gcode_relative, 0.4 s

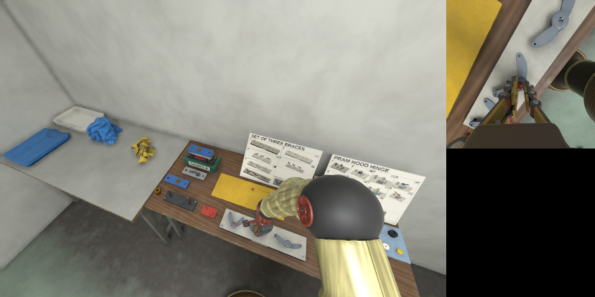R 368 273 55, 1 -1 -100, -62 -78 0, 11. Base. Camera 37 243 976, 54 41 -73, 61 -79 0

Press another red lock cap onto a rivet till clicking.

G91 G1 X-0.8 Y-0.4 Z-4.8 A0.0 B0.0 C0.0 S0.2
